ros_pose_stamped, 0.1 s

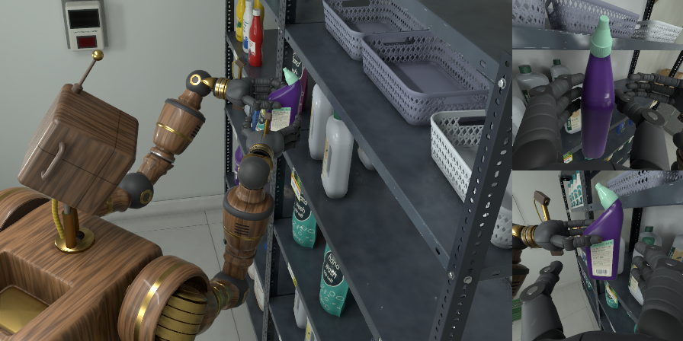R 629 -126 278, 94 35 0, 35 -94 0, 109, tips 0 -65 145, 23 62 147, 0 62 147, -23 62 147. L 720 -90 298, 20 -98 -1, -98 -20 0, 41, tips 0 30 144, 23 -27 146, 0 -29 147, -23 -29 146. Camera -640 -839 1094, 72 43 -55, 53 -85 3
right_pose: {position: {x: 0.6286, y: -0.1257, z: 0.2776}, orientation: {x: -0.697, y: -0.126, z: -0.695, w: 0.123}}
right_gripper: {position: 0.1090}
right_thumb: {thumb_x: 0.0000, thumb_y: -0.0648, thumb_z: 0.1454}
right_index: {index_x: 0.0230, index_y: 0.0623, index_z: 0.1470}
right_middle: {middle_x: 0.0000, middle_y: 0.0620, middle_z: 0.1469}
right_ring: {ring_x: -0.0230, ring_y: 0.0621, ring_z: 0.1469}
left_pose: {position: {x: 0.7196, y: -0.0902, z: 0.2979}, orientation: {x: 0.550, y: -0.449, z: 0.546, w: 0.444}}
left_gripper: {position: 0.0408}
left_thumb: {thumb_x: 0.0000, thumb_y: 0.0296, thumb_z: 0.1442}
left_index: {index_x: 0.0230, index_y: -0.0267, index_z: 0.1462}
left_middle: {middle_x: 0.0000, middle_y: -0.0289, middle_z: 0.1466}
left_ring: {ring_x: -0.0230, ring_y: -0.0292, ring_z: 0.1461}

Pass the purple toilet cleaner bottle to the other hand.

right_pose: {position: {x: 0.6274, y: -0.1255, z: 0.2780}, orientation: {x: -0.696, y: -0.126, z: -0.696, w: 0.122}}
right_gripper: {position: 0.1087}
right_thumb: {thumb_x: 0.0000, thumb_y: -0.0646, thumb_z: 0.1455}
right_index: {index_x: 0.0230, index_y: 0.0627, index_z: 0.1469}
right_middle: {middle_x: 0.0000, middle_y: 0.0626, middle_z: 0.1468}
right_ring: {ring_x: -0.0230, ring_y: 0.0623, ring_z: 0.1469}
left_pose: {position: {x: 0.7056, y: -0.0872, z: 0.3304}, orientation: {x: 0.568, y: -0.421, z: 0.570, w: 0.419}}
left_gripper: {position: 0.0262}
left_thumb: {thumb_x: 0.0000, thumb_y: 0.0099, thumb_z: 0.1381}
left_index: {index_x: 0.0230, index_y: -0.0148, index_z: 0.1430}
left_middle: {middle_x: 0.0000, middle_y: -0.0171, middle_z: 0.1442}
left_ring: {ring_x: -0.0230, ring_y: -0.0170, ring_z: 0.1432}
